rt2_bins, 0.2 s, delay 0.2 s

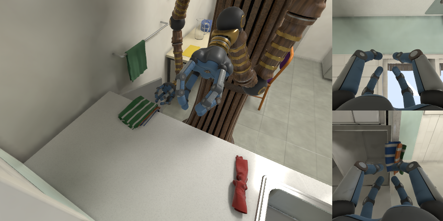R 287 -307 858, 100 6 2, 3 -71 70, 39, tips 0 -30 179, 30 0 179, 0 29 179, -29 0 179. L 629 109 1355, 85 12 -51, -46 65 -60, 48, tips 0 34 179, 34 0 179, 0 -34 179, -33 0 179. Camera 936 250 1701, -53 -40 -75, -61 79 0

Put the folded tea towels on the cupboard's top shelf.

0 129 128 128 127 127 128 204 128 128 128 128 128 128 128 128 128 128 128 128 128 128 128 128 127 128 193 128 128 128 128 128 128 128 128 128 128 128 128
